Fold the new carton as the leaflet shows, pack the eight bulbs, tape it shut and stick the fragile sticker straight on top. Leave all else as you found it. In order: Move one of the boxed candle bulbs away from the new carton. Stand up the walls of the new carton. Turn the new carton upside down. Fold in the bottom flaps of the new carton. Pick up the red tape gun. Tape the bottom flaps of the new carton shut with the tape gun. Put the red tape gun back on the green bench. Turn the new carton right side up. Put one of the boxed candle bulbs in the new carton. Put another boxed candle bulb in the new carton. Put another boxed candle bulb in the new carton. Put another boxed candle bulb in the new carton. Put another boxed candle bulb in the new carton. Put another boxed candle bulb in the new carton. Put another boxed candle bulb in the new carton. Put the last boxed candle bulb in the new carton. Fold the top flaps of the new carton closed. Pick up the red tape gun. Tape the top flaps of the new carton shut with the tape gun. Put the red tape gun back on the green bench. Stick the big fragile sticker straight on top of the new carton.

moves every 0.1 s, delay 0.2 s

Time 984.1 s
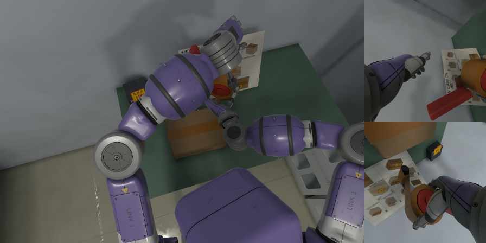C569 R536666343533503594416547528096t516492624i522609620m505610625r488605621e603615277 L526623357470580551427515433000t564404580i523419605m505416611r487422606e468605269

hold
hold
R515505501497509508500 L492505494499500498500
R530512503495518516500e512511500 L483512488498499497500
R539517504493523520500 L477515485497499496500
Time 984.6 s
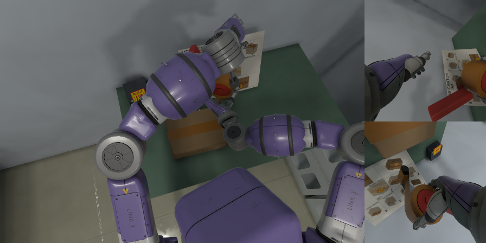C569 R538666343536505593416545530096t515492623i522609621m505610625r488605621e603616277 L525624357470581551427516433000t564404580i523419605m505416611r487422606e466606269

R538516503494523520500 L478515485496499496500
R538515503494523520500 L480514485496500496500
R539516503494523519500t495531500i499474505m499468500r501490502e516513496 L480516485496500496500
R538515503495523519500e515510495 L480515485496499495500
R538515501497524519500 L479514485496499495500
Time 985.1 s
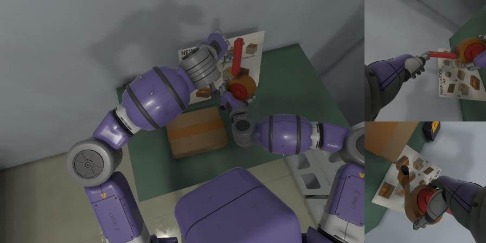C569 R559677344564534569423521560096t516492623i522609621m505610625r488605621e612624275 L514632349476585546429517432000t564404580i523419605m505416611r487422606e450610265

R538516500498524518500 L479515485496499496500e475507488
R539516500499525518500 L479514485496499496500e475506486
R540516500499525518500 L479515484496499496500
R539517498499524517500 L479516485496500496500
R539516498500525517500t496531500r501491502 L479515485497500496500
